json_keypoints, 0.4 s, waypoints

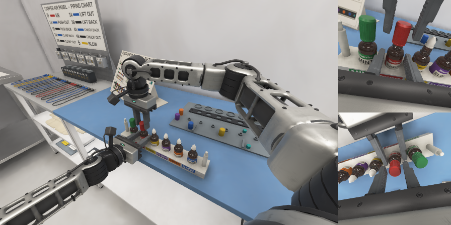R 505 -197 105, 0 0 -100, 94 35 0, 34. L 504 -193 46, 42 -89 -18, -90 -43 0, 41. Base. Camera 113 -50 421, 69 -47 -55, -57 -82 0
{"right": {"points": [505.2, -197.4, 224.8, 479.9, -206.7, 104.8, 530.6, -187.5, 104.8]}, "left": {"points": [453.2, -86.5, 66.9, 476.1, -206.3, 45.5, 531.0, -180.4, 45.6]}, "base": [0.0, 0.0, 0.000]}

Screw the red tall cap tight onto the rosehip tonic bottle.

{"right": {"points": [505.3, -197.5, 223.9, 495.3, -222.5, 103.8, 514.9, -172.0, 103.9]}, "left": {"points": [453.1, -86.5, 66.9, 476.0, -206.2, 45.5, 531.0, -180.4, 45.6]}}
